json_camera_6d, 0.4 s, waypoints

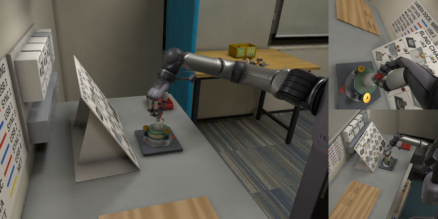R -21 14 954, -3 90 43, -64 32 -70, 11, tips 14 26 104, 21 50 105, 6 49 105, -8 36 47. Base. Camera 546, 4 -90 -43
{"arm": {"position": [-0.021, 0.014, 0.954], "rotation": [0.768, 0.293, -0.570, -0.640, 0.315, -0.700], "gripper": 0.011, "thumb": [0.014, 0.026, 0.104], "index": [0.021, 0.050, 0.105], "middle": [0.006, 0.049, 0.105], "ring": [-0.008, 0.036, 0.047]}, "base": [0.000, 0.000, 0.000]}

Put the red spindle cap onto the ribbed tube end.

{"arm": {"position": [-0.021, 0.024, 0.959], "rotation": [0.763, 0.294, -0.575, -0.646, 0.313, -0.697], "gripper": 0.000, "thumb": [0.016, 0.050, 0.095], "index": [0.018, 0.037, 0.100], "middle": [0.005, 0.038, 0.099], "ring": [-0.008, 0.036, 0.047]}, "base": [0.000, 0.000, 0.000]}
